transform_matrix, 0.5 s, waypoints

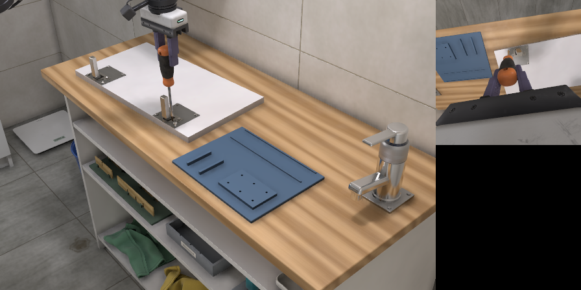R 764 211 210, 0 0 -100, -42 91 0, 31. Camera 481 -944 778, 27 78 -57, 94 -35 -4
matrix: -0.907 -0.422 0.003 0.764 -0.422 0.907 -0.002 0.211 -0.002 -0.003 -1.000 0.210; gripper: 0.031

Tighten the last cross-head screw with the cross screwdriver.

matrix: -0.490 -0.871 0.003 0.770 -0.871 0.490 -0.001 0.217 0.000 -0.004 -1.000 0.206; gripper: 0.022
